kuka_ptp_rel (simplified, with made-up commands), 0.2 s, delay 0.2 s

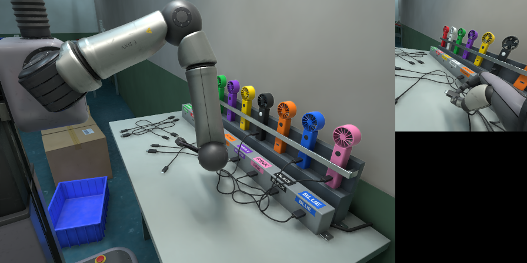R joints 118 10 -27 113 -80 78 50, 417 -181 873, -5 60 -80, 89 39 24, 2, tips 13 30 104, 13 52 106, 5 36 57, -8 35 50. Torso joints 775. Base. Camera 80 -724 1269, 45 78 -43, 87 -49 1

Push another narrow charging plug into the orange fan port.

PTP_REL {A1 2.51, A2 0.79, A3 2.58, A4 4.79, A5 13.92, A6 -1.97, A7 -3.39}
GRIP(0.0)
